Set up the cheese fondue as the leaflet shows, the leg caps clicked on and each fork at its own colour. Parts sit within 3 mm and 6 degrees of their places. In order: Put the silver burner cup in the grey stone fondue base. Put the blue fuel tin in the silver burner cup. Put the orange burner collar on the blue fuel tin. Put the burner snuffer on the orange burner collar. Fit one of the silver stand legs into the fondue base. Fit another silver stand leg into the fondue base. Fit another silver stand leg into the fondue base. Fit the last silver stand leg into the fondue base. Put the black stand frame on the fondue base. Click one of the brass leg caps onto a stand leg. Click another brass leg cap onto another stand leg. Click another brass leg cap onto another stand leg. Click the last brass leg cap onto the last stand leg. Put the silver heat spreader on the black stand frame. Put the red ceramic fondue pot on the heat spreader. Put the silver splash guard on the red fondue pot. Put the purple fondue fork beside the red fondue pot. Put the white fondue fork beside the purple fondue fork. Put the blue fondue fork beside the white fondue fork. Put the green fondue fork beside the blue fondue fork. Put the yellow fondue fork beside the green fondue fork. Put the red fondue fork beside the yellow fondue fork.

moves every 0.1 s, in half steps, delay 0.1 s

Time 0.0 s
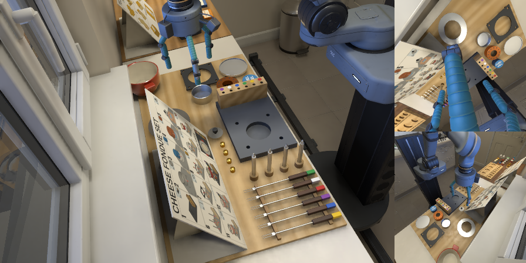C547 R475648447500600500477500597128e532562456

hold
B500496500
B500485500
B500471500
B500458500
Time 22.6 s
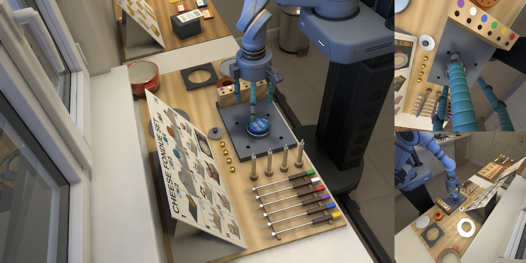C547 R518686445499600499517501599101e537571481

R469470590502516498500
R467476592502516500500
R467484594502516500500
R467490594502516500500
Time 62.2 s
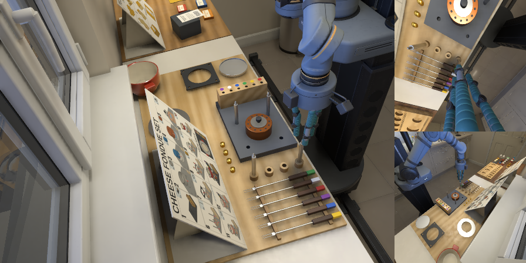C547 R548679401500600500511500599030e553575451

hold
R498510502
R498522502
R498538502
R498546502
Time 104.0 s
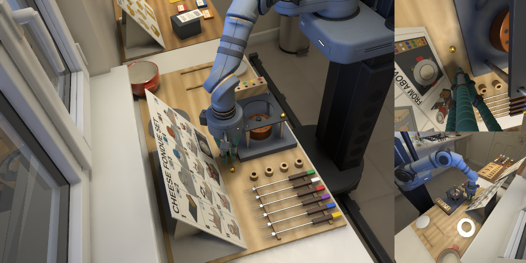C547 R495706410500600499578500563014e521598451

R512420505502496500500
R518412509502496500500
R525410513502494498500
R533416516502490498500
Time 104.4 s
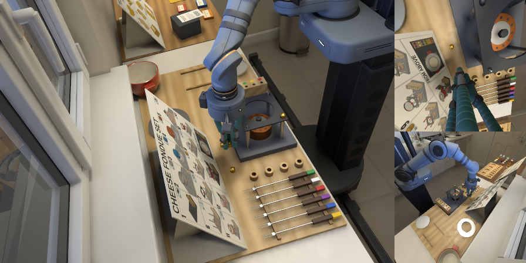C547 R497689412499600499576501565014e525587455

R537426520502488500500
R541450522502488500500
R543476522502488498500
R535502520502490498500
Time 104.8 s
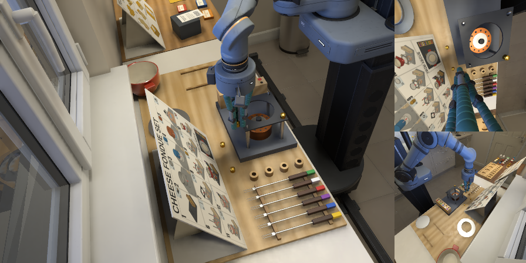C547 R505673416499600499571501571014e531575463

R527516515500492498500
R516520507
R506518504
R502512500
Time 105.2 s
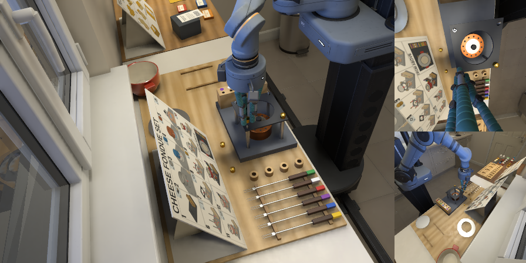C547 R511675419500600500567500575014e534573465

hold
hold
hold
hold
R500506500
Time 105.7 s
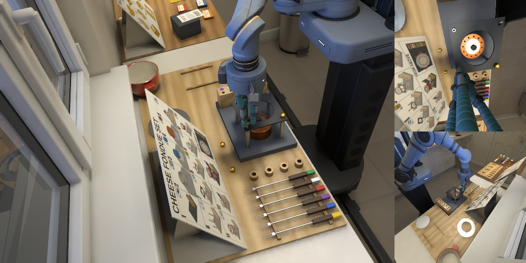C547 R511677419500600500567500575014e534574465

R500512500
R500518502
R500518502
R500516500
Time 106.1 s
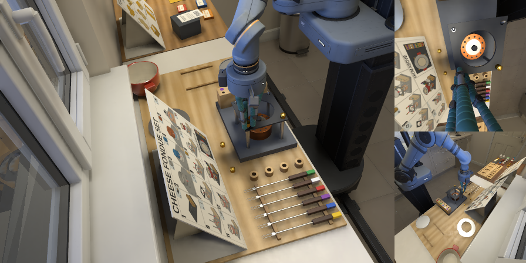C547 R511680419500600500567500575014e533575464

R500512500
R500512500
R500514500
R498510500
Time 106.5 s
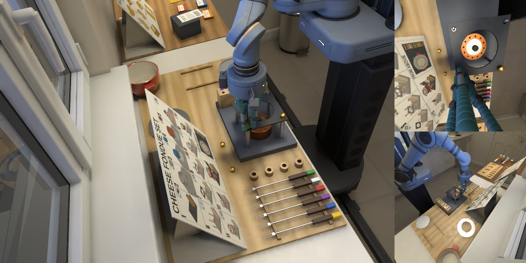C547 R511681419500600499567501575014e533576463

R500502500
R500500500
hold
hold
R500500500500500500514
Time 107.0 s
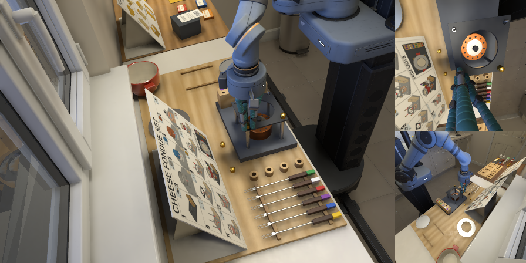C547 R511681419500600500567500575014e533576463

hold
hold
hold
hold
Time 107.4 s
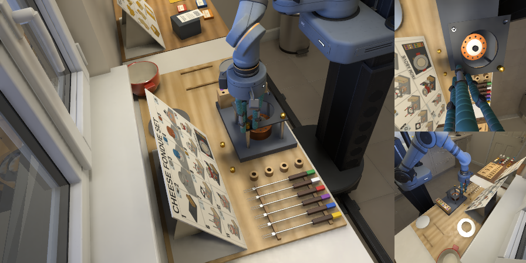C547 R511681419500600500567500575029e533576463

hold
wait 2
R500490500
R500478500
R496462502
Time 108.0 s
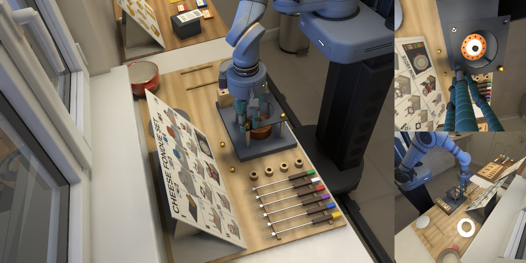C547 R511681419500600500567500575028e533575463

R490452505500502500500
R476456509500506500500
R461472516502508500500
R445506523502512500500
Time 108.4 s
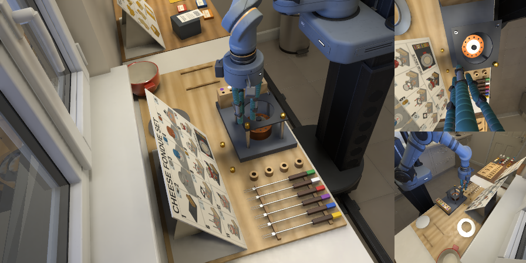C547 R509671420500600499568501573028e533572467

R435538525500514500500
R439564525500514500500
R453578520500512500500
R467588514500508500500e466552494
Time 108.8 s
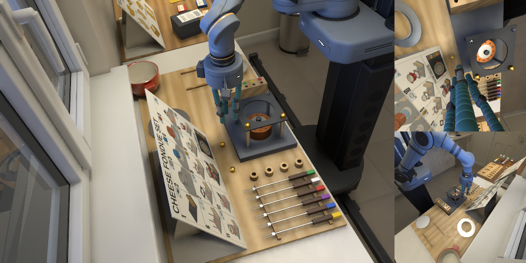C547 R496678425500600500575500566028e526576467

R478588509498504502500
R490582507498502502500
R498568500
R502550498
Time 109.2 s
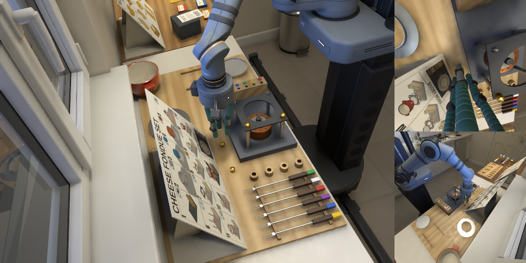C547 R491697428501600500578499563028e519587465

R502530500
R502514500
hold
hold
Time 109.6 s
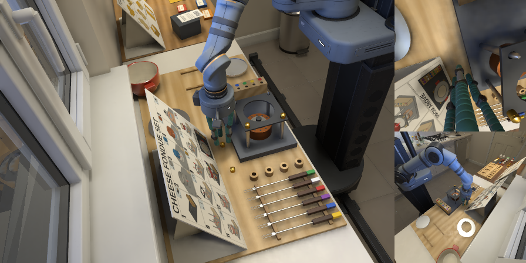C547 R491704428500600500578500563028e518592463

R500498500
hold
hold
hold
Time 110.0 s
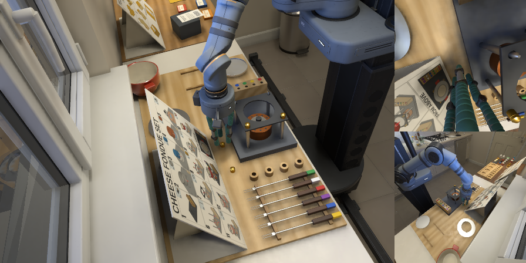C547 R491704428500600500578500563028e518592463

R500504500500504500500
R500510500500510500500
R500520502500512500500
R500528502500510500500
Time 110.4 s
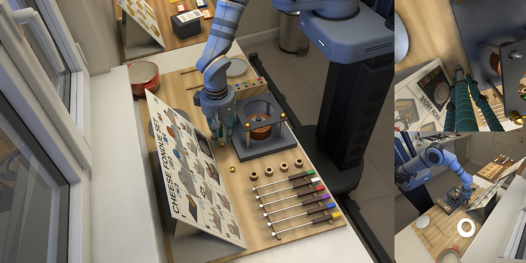C547 R491706428500600500581500559028e517592462

R500526500500506500500
R500518500
R500510500
hold
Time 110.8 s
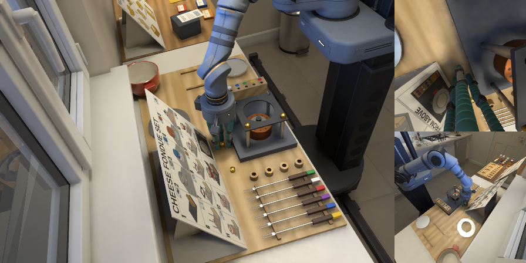C547 R491711428500600500583500556028e516596461

hold
R500500500500500500472
hold
hold
hold
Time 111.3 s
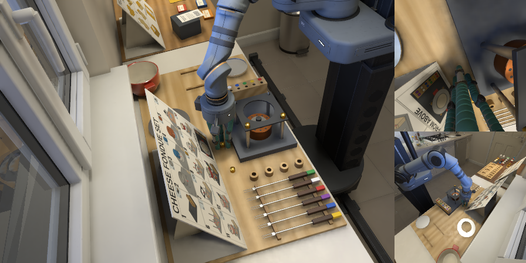C547 R491711428500600500583500556021e516596461

hold
hold
hold
hold
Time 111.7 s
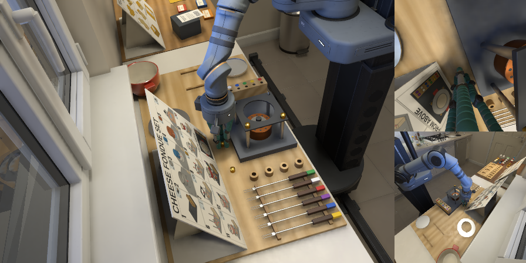C547 R491711428500600500583500556015e516596461

hold
hold
R500490500
R500476500
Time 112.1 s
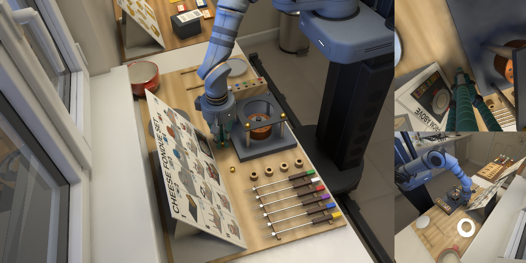C547 R491711428500600500583500556014e516596461

R500456500
R500438500
R500420500
R502410502
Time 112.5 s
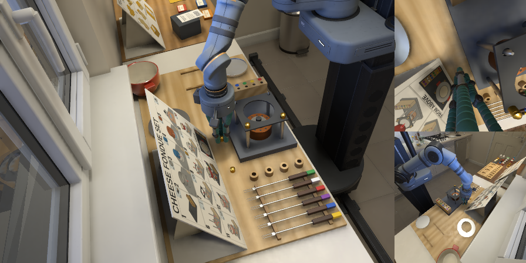C547 R491702428500600499583501556014e518590464

R510412505
R521418513
R539428524
R556438535
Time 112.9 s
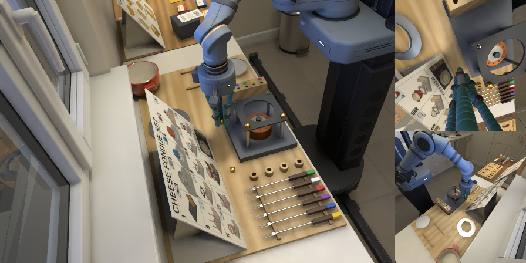C547 R493683429500600499583501556014e523578469

R572450544
R581462550502502498500
R587474552
R587486554
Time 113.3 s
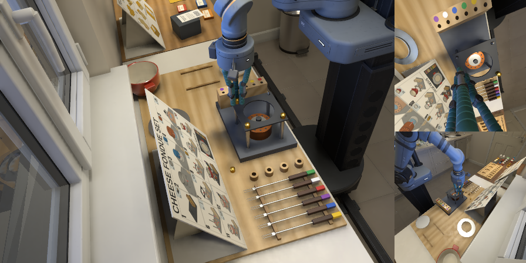C547 R508671438499600499583501556014e535566481

R585500552
R579514548
R562526537
R541532526
